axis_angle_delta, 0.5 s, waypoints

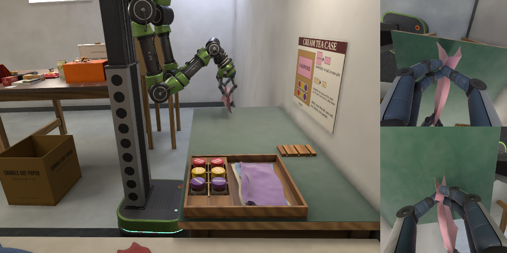R 467 -97 149, 0 -1 -100, -100 6 0, 0, tips 0 -11 143, 12 0 145, -12 2 145. L 463 102 160, 0 -1 -100, 100 9 0, 0, tips 0 4 142, 12 -11 143, -12 -4 145. Base. Camera 421 -1467 487, -11 93 -35, 99 10 -5

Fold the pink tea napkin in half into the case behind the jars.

right position: 6.6 0.1 2.2; rotation: -0.37 -0.90 -0.21 0.1; thumb: 0.0 1.7 -0.8; index: 0.0 -1.4 -0.7; middle: 0.0 -1.4 -0.7
left position: 6.8 0.0 2.1; rotation: 0.16 -0.95 0.28 0.1; thumb: 0.0 -1.4 -0.8; index: 0.0 0.6 -0.3; middle: 0.0 1.5 -0.7
base: 0.0 0.0 0.0
